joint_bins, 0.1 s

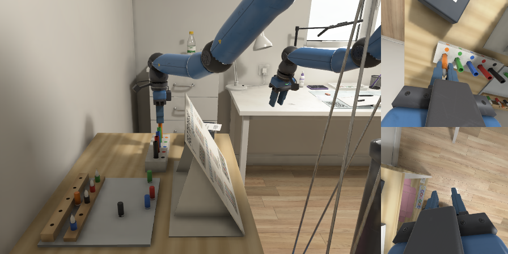R joints -28 40 47 -4 -69 3, 657 81 952, 30 9 -95, 43 -90 5, 34. L joints 40 38 48 0 -86 -123, 515 578 921, 0 0 -100, -99 -12 0, 15. Torso joints 804. Base. Camera -696 461 1345, 94 0 -35, 0 -100 1

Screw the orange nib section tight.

128 128 128 128 128 128 93 128 128 128 128 128 84 21 128 128 128 128
